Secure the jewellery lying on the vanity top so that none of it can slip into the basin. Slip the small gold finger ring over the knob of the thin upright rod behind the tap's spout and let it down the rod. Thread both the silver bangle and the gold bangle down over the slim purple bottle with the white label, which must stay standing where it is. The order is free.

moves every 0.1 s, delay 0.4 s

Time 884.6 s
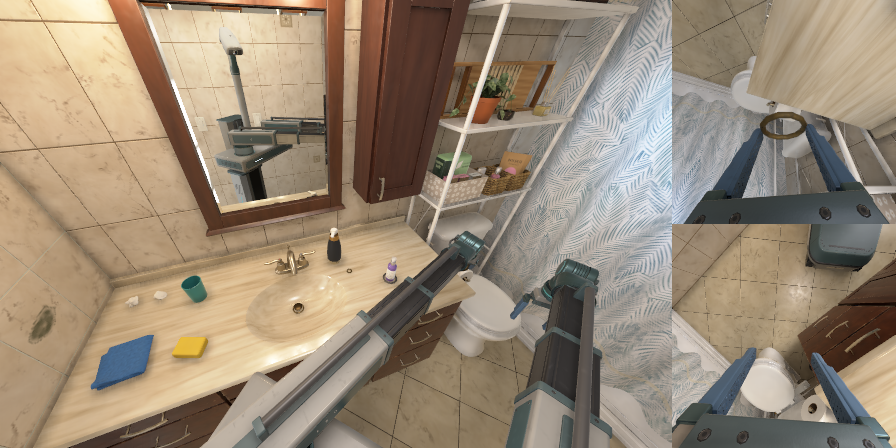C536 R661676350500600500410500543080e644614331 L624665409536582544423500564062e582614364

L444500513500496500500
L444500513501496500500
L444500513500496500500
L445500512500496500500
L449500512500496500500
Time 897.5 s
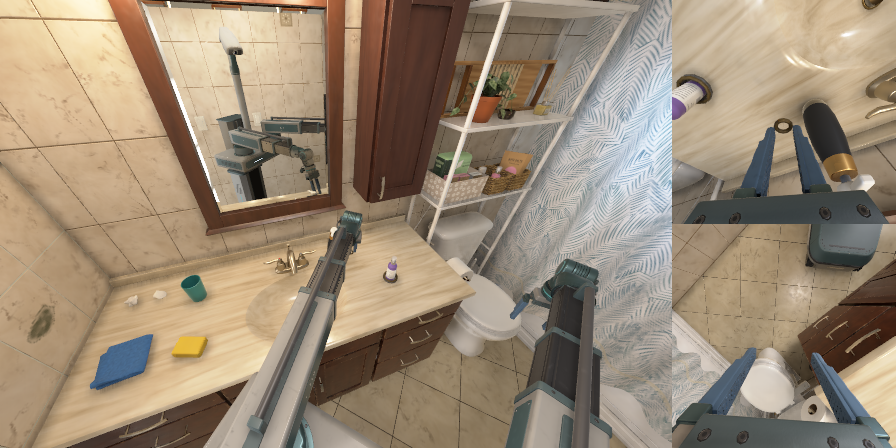C536 R661676350500600499410500543080e644614331 L516672434504593535401500510025e507614387

hold
R500501499
hold
hold
L491500497500498500500
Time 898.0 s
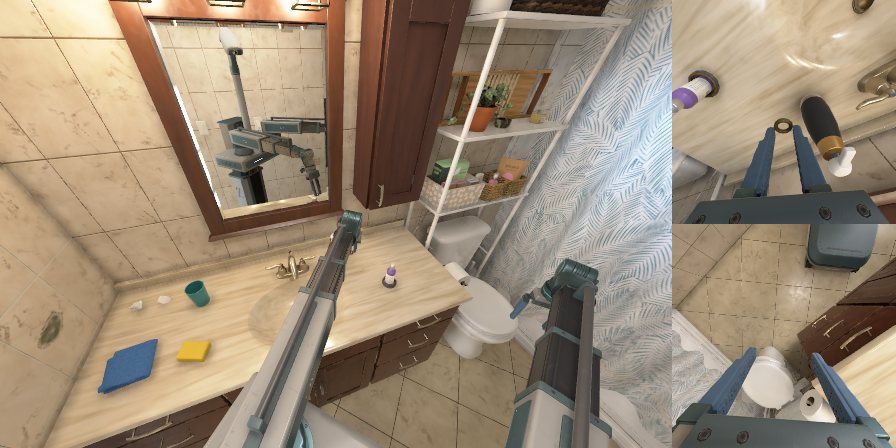C536 R661676350500600500410500543080e644614331 L516672434503594534401500510025e507614388

L480500496500496500500
L465500496500494500500
L455500498500493500500
L448500501500491500500
L446500504500491500500
L445500508500491500500
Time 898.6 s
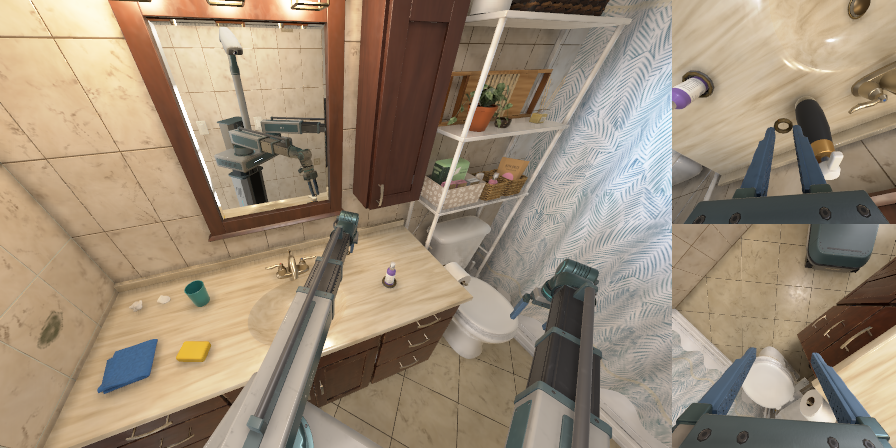C536 R661676350500600500410500543080e644614331 L508672433502594534400500505025e501614387

L445500510500490500500
L446500513500490501500
L447500514500491501500
L447500515500491500500
L448500516500491500500
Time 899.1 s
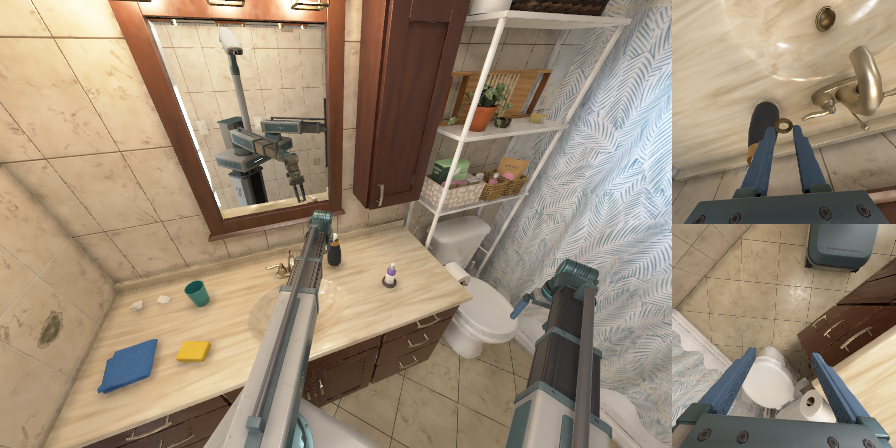C536 R661676350500600500410500543080e644614331 L480672436497594534401501489025e480614389

L452500516500491501500
L458500514500492501500
L469500510500494500500
L479500506500496500500
L489500503
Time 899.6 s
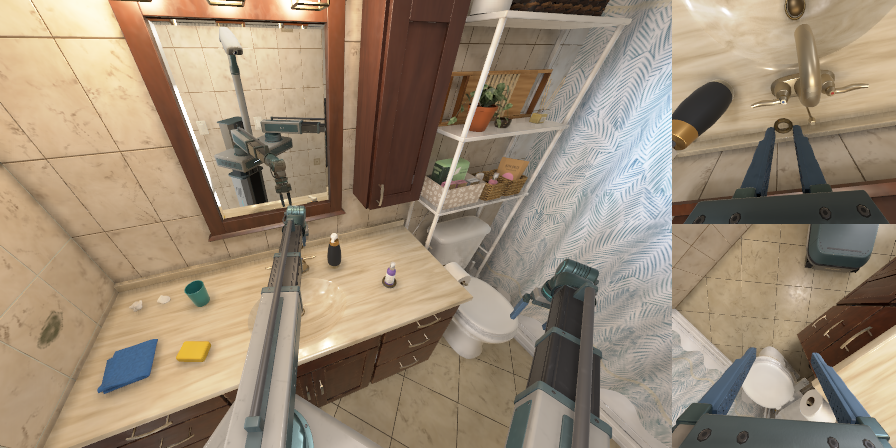C536 R661676350500600500410500543080e644614331 L453672444491594533404500473025e461614398

L496500501
L499500500
hold
hold
R500502499 L500502500
